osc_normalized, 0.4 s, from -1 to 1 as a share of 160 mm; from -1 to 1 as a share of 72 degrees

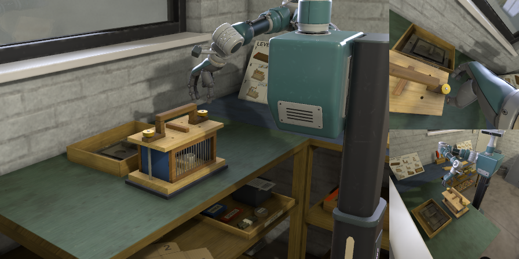R 449 -158 1080, 0 0 -100, 93 -36 0, 51, tips 15 14 124, 24 79 125, 6 80 125, -10 40 63, -21 39 57. Base. Camera -316 1100 1486, 50 -80 -33, -85 -53 -1

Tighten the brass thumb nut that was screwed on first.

[-0.318, 0.056, 0.305, 0.000, 0.000, 0.000, -0.06, 0.000, -0.001, 0.006, 0.000, 0.000, 0.000, 0.000, 0.000, 0.000, 0.000, 0.000, 0.016, -0.004, -0.001, 0.011, 0.000, 0.000, 0.000]
